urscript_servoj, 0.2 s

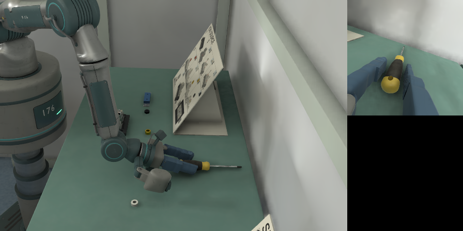R joints 17 67 98 128 59 12, 731 -39 842, 80 46 -38, 50 -87 -1, 44. Torso joints 246. Camera 1051 -894 1601, -35 77 -53, 90 43 3
servoj([0.2962, 1.1780, 1.7124, 2.2294, 1.0239, 0.2170])
rq_move(130)
set_torso([0.246])

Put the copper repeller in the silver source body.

servoj([0.2958, 1.1692, 1.7182, 2.2286, 1.0216, 0.2197])
